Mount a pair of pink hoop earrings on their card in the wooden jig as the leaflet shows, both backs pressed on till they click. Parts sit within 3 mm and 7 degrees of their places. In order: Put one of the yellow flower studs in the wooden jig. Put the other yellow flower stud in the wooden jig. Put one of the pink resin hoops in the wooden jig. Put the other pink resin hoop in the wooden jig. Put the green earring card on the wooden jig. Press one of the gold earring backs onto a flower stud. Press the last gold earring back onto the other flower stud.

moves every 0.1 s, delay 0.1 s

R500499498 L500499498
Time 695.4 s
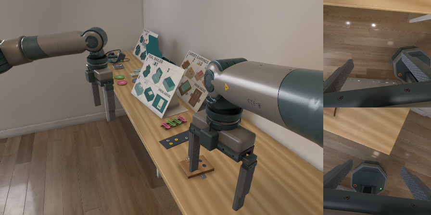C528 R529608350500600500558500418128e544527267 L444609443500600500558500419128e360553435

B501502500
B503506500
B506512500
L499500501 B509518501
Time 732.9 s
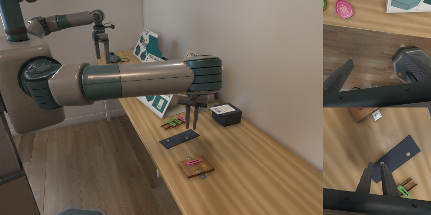C528 R532651484500600503402499522022e525556401 L403609613500600500562500421128e320554601

R494500572503457500505
R494502570503458500500
R494506566503459500500
R494511555503465500500
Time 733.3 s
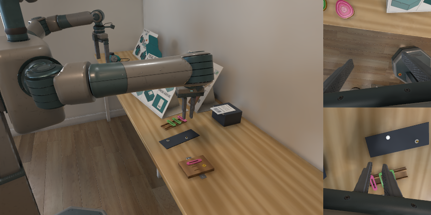C528 R530651508497600504404499474027e523559423 L403609613500600500562500421128e320554601

R496516540502472500500
R497513522502483499500
hold
R500502501501497499500
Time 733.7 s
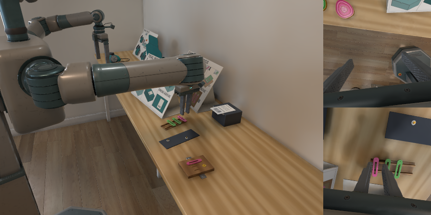C528 R528655524495600505418499443027e520565438 L403609614500600500562500421128e319554601

R500500499
hold
hold
R500507499
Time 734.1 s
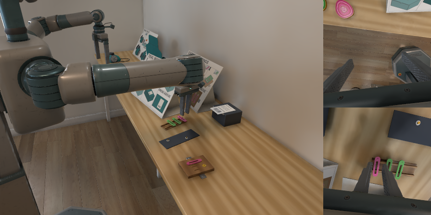C528 R528656524496600505420500440027e519566439 L403609613500600500562500421128e319554601

R499514499e498509505
R499519499e497510508
R499519500
R499517499
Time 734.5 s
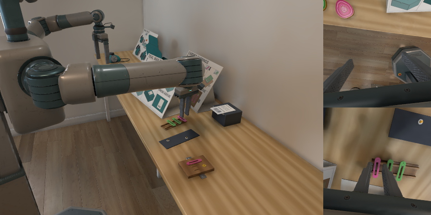C528 R528660525496600505420500440027e519568440 L403609613500600500562500421128e319554601

R499515499
R499510499
R499506499
hold
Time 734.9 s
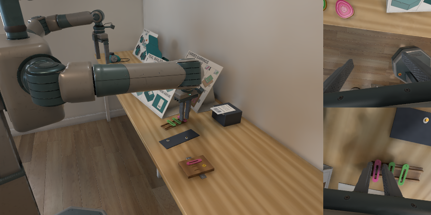C528 R528665525496600505420500440027e519570441 L403609613500600500562500421128e319553601

hold
hold
R500499499501500500486
hold
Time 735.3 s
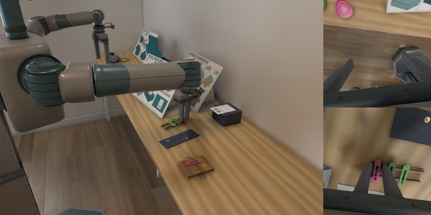C528 R528666525496600505420500440027e518571441 L403609613500600500562500421128e319553601

hold
R500499499500500500500
R499499499500500500494
hold
hold
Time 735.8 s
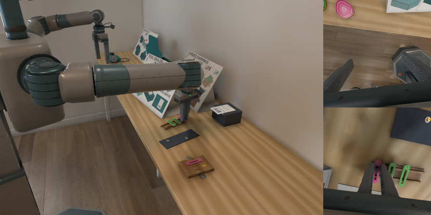C528 R528666525496600506420500440017e519571441 L403609613500600500562500421128e319553601

R500499498
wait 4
R500499498
hold
hold
R500497498
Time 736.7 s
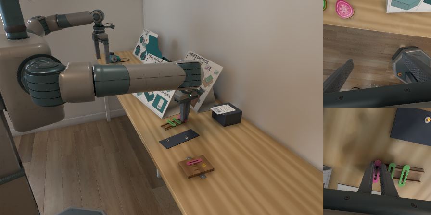C528 R528666525496600506420500440017e519571441 L403609613500600500562500421128e319553601

R500494498
R500487498
R500482497
R500479497
R500480497
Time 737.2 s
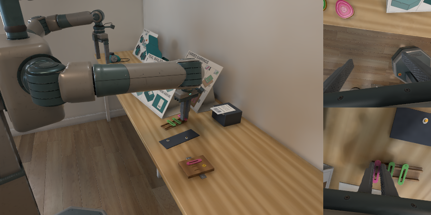C528 R528663525496600506420500440017e519569440 L403609613500600500562500421128e319553601

R500485498
R500492498
hold
hold
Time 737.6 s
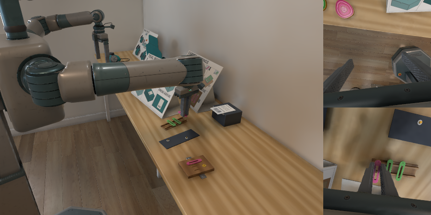C528 R528658524496600506420500440017e519566439 L403609613500600500562500421128e319553601

R501490489500495500500
R503482477500488500500
R506477460500480500500
R507479447500475501500
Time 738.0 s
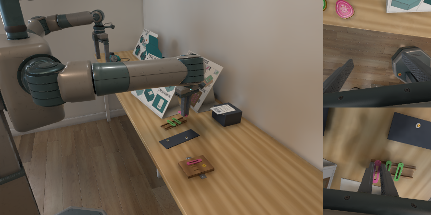C528 R528656522496600505423500437017e520565436 L403609614500600500562500421128e319553601

R508486438500473501500
R509493434499472501500
R509497433499471501500e506495444
R509499432499471501500
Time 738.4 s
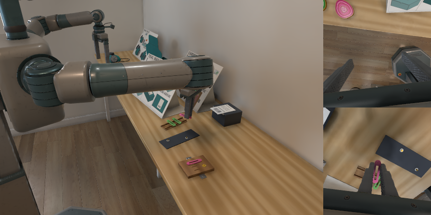C528 R531651504494600504444501417017e524562419 L403609613500600500562500421128e319553601

R509499432500471500500
R509499431500472500500
R509499431500472500500
R509499432499472500500
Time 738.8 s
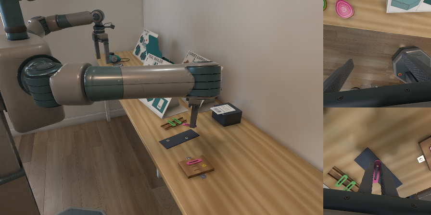C528 R535651482493600502474501403017e525561399 L403609613500600500562500421128e319553601

R509500432499471500500
R509501433499471500500e490501450
R509508436499471500500e489503454
R508516441499473500500e489504461
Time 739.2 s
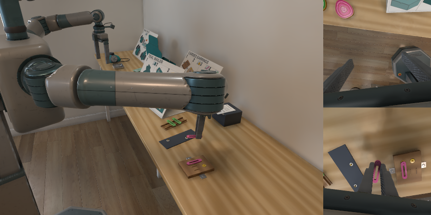C528 R538651460493600500506500400017e523561380 L403609613500600500562500421128e319553601

R506521453499477501500
R504520465500482500500
R502513480500489500500
R500507490
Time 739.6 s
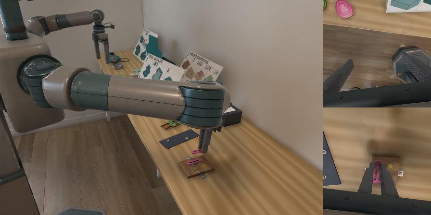C528 R541656444493600498533500406017e520563368 L403609613500600500562500421128e319553601

hold
hold
hold
hold
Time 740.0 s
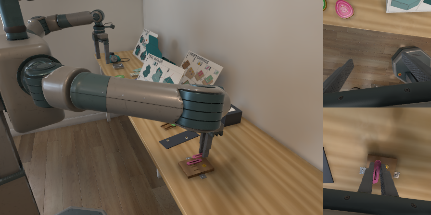C528 R541658441493600497538500407017e519564366 L403609613500600500562500421128e319553601

hold
hold
R499500500
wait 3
R495501487500499500500
R491503475
R490507470500499500500
R492509474
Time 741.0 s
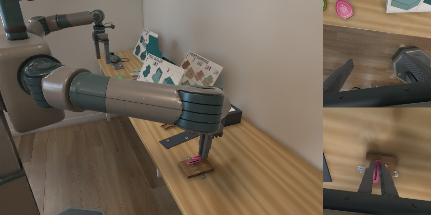C528 R540659438493600497538500408017e518564364 L403609613500600500562500421128e319553601

R495508484
hold
hold
R499499500
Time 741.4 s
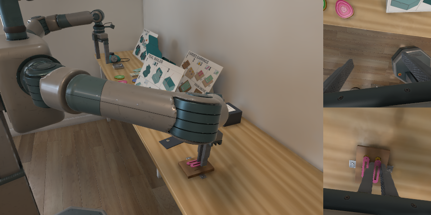C528 R538662432493600497539500408017e516565358 L403608613500600500562500421128e320553601

hold
hold
hold
hold
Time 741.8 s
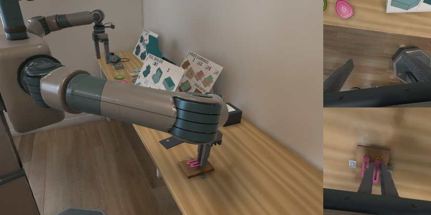C528 R538662432493600497539500408017e516565358 L403609613500600500562500421128e320553601

hold
R499501500
R499502499
R499503499
R500504499
R500504500
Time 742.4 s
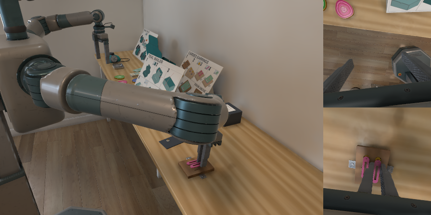C528 R538663432493600497539500408017e516566358 L403609613500600500562500421128e320553601

R499505500
R499504500
R499505499
R499504499
